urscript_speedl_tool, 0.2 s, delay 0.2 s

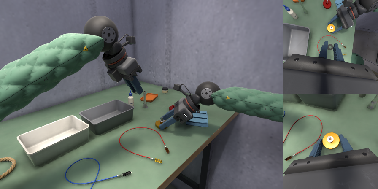R 75 369 627, -76 63 15, 20 1 98, 55. L -24 194 548, 39 86 33, 65 0 -76, 19. Camera 387, -1 36 93, 100 4 0

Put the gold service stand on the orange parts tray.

speedl(in_tool([0.109, -0.002, -0.083, 0.00, 0.00, 0.00]), a=5) # right
rq_move(150) # right
speedl(in_tool([0.022, 0.000, 0.017, 0.00, 0.00, 0.00]), a=5) # left
rq_move(216) # left
